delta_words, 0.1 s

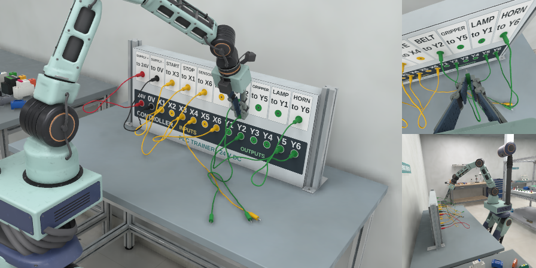R 155 539 1385, 28 87 41, 82 1 -58, 11. Base. Camera 796, 2 41 91, 100 -6 0

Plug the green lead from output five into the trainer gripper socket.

R right 25 down 5 away 40 tipaway 0 close 11 B500500500
